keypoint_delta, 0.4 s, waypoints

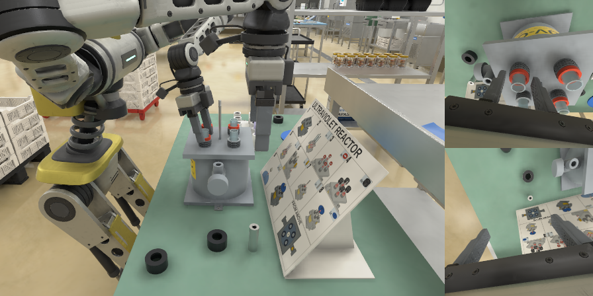R 62 192 452, 0 100 0, 3 0 100, 110. L -47 325 721, 24 97 -9, 36 0 93, 46. Base. Camera 523, 0 45 89, 100 -1 0

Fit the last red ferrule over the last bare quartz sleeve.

R501499500 L502488500503500506497500494 B500500500
